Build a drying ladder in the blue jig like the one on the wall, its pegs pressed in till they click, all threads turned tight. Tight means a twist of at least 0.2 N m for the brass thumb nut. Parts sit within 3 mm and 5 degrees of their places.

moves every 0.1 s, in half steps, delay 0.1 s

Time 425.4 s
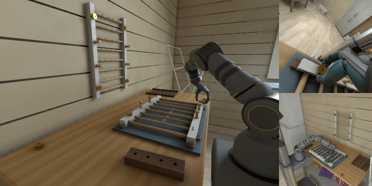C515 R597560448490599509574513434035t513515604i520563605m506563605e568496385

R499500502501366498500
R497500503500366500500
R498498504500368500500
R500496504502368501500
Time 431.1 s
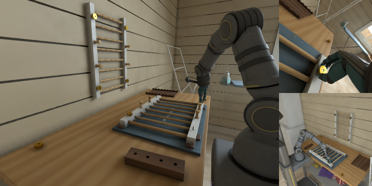C515 R597560449494600495572508569017t509523604i521552606m505553605e577475360

R499504497501604498500t510524491
R499504497501570498500
Rt514524491
hold
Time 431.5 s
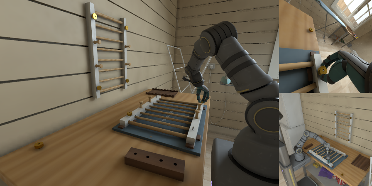C515 R597560449494600499598506520016t504524603i521551605m507554605e566482368

Rt517524491m498486494
R497502497499502502500
Rt519524491i497486494
hold
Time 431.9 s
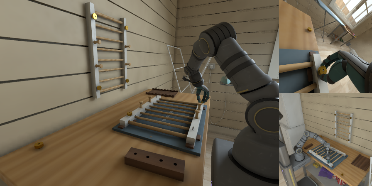C515 R597560448494600500598506519016t505524603i521551605m507554605e565483368

R498500499500500500500
Rt519525490
hold
hold
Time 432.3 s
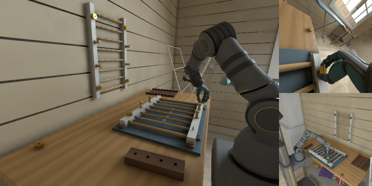C515 R597560448494600500598506519017t507523604i521551605m507554605e565483368

Rt513525490
Rt505523491m498486494
Rt490515494i498490496m499489495
Rt490506499i498490497m499489496
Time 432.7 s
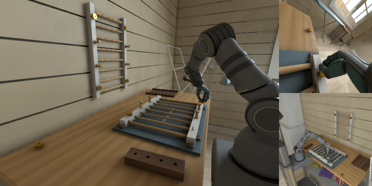C515 R598560449494600500598506519000t526542597i520547604m505550604e565483369

R494498493t493503500m499490496
Rt492496503i499497499m499496498
Rt491483505i500508500m500506500
Rt491476507i501514501m500511501
Rt489472507i501513501m500511501
Rt487471506i500508501
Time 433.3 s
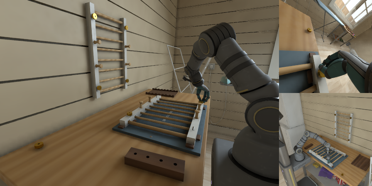C515 R598560449494600500598506519003t525538599i520553605m505555605e565483369

Rt485471504m500502500
Rt483472502
Rt488489499
Rt499505500
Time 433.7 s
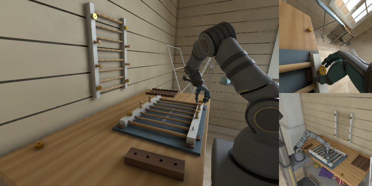C515 R597560448494600500598506519039t512509605i520561606m505562605e565483368

Rt503511500
hold
Rt503506500
hold
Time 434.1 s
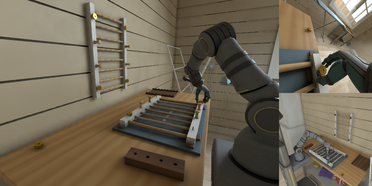C515 R597560448494600500598506519034t511515604i520561606m505561605e565483368

hold
hold
R498484499499502502500
R498468499
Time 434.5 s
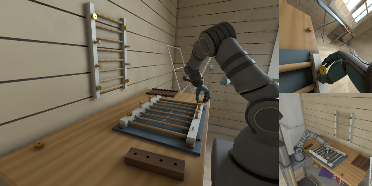C515 R597560448494600500598506519031t513517605i520561606m505561605e565483368

R498456499
R500456500
R499470502
hold
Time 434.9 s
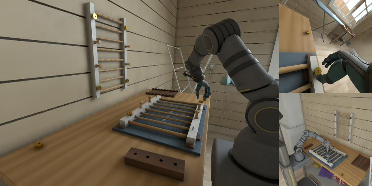C515 R597553448493600500598507518031t513518605i520561606m505561605e567481366

R499496502
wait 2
R500498500
R500490500e500490500
R500476500e500476500
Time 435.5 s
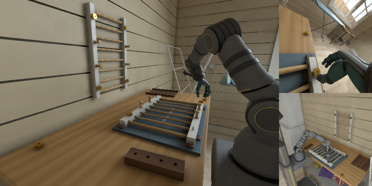C515 R597552448493600500598507518031t513518605i520561606m505561605e567481366

R500458500e500460500
R498444499e503452499
R498442499e503450499
R500448500e500452500
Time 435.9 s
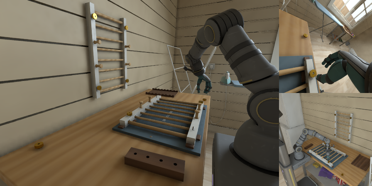C515 R597543448493600499598507518031t513518605i520561606m505561605e567475366

R500452500e499452502
R499452502e499452502
R499458502e499452502
R500472500e498462504
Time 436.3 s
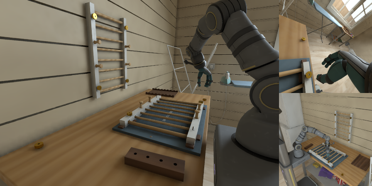C515 R597534448493600500598507518031t513518605i520561606m505561605e567465366

hold
hold
hold
hold
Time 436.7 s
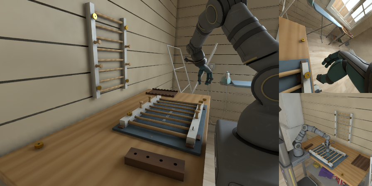C515 R597532448493600499598507518031t513518605i520561606m505561605e567461366

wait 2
B501500499
B502500498
hold
B507500499
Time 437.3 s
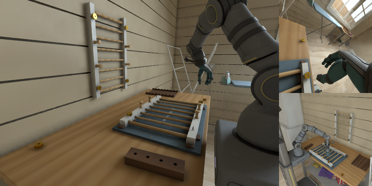C515 R597532448493600500598507518031t513518605i520561606m505561605e567461366

B514500499
B518500500
B512500500
hold
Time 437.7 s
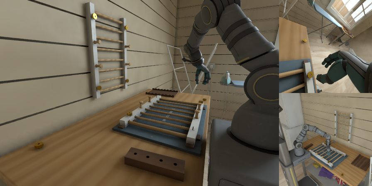C515 R593532451493600500598507517031t513518605i520561606m505561605e563461369

hold
hold
hold
hold
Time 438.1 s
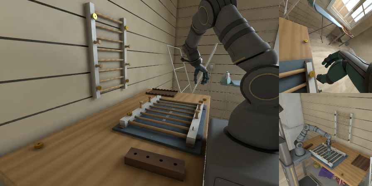C515 R592532451493600500598507517031t513518605i520561606m505561605e562461369

R492500503500496500500
R456500516500480500500
R379502536499448502500e474510494
R276506549498408504500e452518486
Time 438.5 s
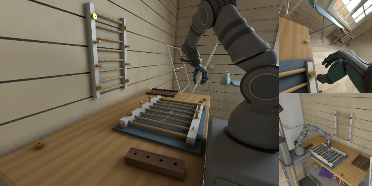C515 R590532452493600499597507521031t513518605i520561606m505561605e562461369

R167510534498368504500e432526476
R077514480501336503500e419532460
R017514395506312502500e412538441
R001510293511302505500e413542422
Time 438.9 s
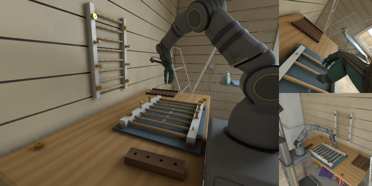C515 R536533457495600493557509582031t513518605i520561606m505561605e550465365

R035502198518304508500e423542409
R109494136522318514500e438540405
R202488121522342520500e454536407
R295482158519372523500e469530418
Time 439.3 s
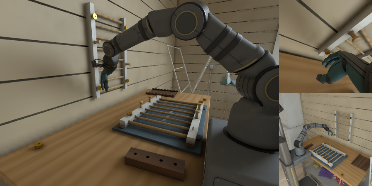C515 R445534401498600501432498574031t513518605i520561606m505561605e534475345

R375482235514408519500
R437486339507446514500
R476494429
hold
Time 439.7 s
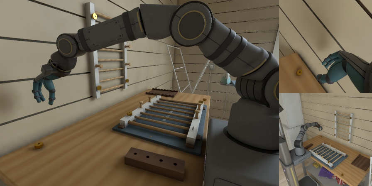C515 R422532358487599505406486530031t513518605i520561606m505561605e531478337

hold
hold
hold
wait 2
R502498505
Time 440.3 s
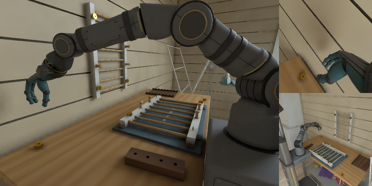C515 R422532355485599504405484527031t513518605i520561606m505561605e531478337

R504498506
hold
hold
hold
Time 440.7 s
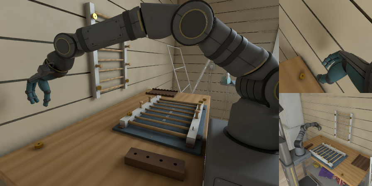C515 R422532356485599504405484528031t513518605i520561606m505561605e531478337

R486512503t500499500i500501500m500501500
R470530505500498500500
R463572506
R467606506
R479632504
